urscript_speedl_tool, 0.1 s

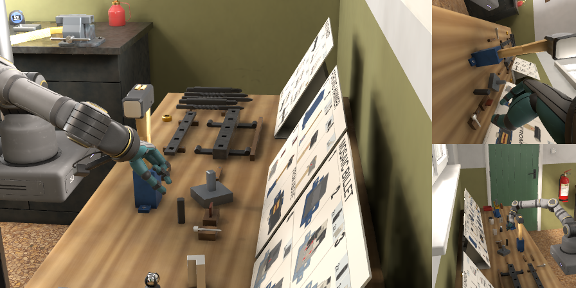R -109 499 1073, 53 84 -5, 22 -8 97, 14, tips 12 21 105, 13 58 106, 5 36 63. Camera 1396, -1 36 93, 100 2 0

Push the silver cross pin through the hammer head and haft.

speedl(in_tool([0.027, 0.003, 0.152, -0.09, -0.09, -0.11]), a=5)
rq_move(211)
set_thumb([0.000, 0.000, 0.000])
set_index([0.000, 0.000, 0.000])
set_middle([0.000, 0.000, 0.000])
